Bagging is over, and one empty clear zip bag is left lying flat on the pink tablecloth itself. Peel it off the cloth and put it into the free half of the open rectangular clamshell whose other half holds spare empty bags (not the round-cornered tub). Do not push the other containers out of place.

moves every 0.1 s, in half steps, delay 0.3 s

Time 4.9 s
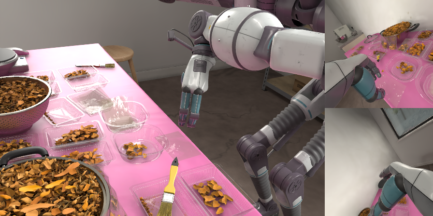C529 R472537542427536442438500579119t521486652i530630654m506630655e506571648 L519623453489599497505503600039t521472653i530413654m506412654e586554388

L493562491e490488509
L496552494e491506507
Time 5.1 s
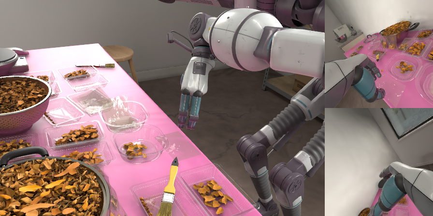C529 R472537542427536442438500579119t521486652i530630654m506630655e506571648 L519626453489599497506503600039t521472653i530413654m506412654e586554388

L501544498e496518498
L499528497
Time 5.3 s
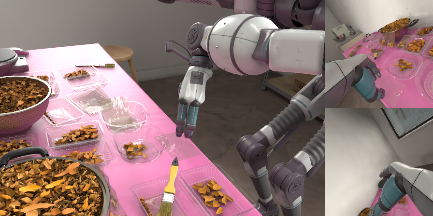C529 R472537542427536442438500579119t521486652i530630654m506630655e505571648 L517632451489599497506504600039t521472653i530413654m506412654e585551389

L500520500
L500510500
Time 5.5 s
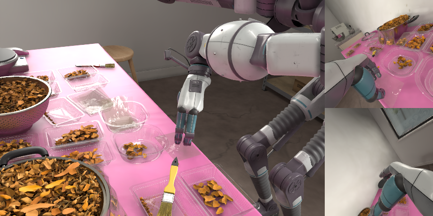C529 R472537542427536442438500579119t521486652i530630654m506630655e505571648 L517638451489599497506504600039t521472653i530413654m506412654e584552390

hold
hold
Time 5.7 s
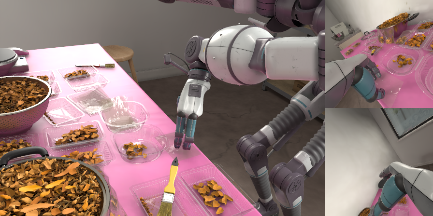C529 R472537542427536442438500579119t521486652i530630654m506630655e505571648 L517640451489599497506504600039t521472653i530413654m506412654e584553390

hold
L500508500
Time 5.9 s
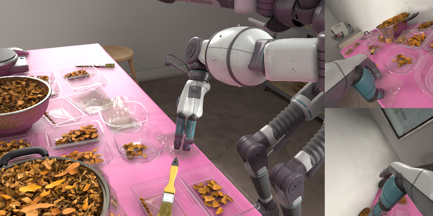C529 R472537542427536442438500579119t521486652i530630654m506630655e505571648 L517641451489599497506503600039t521471653i530413654m506412654e584554390

L500512500
L500514500m500501500
hold
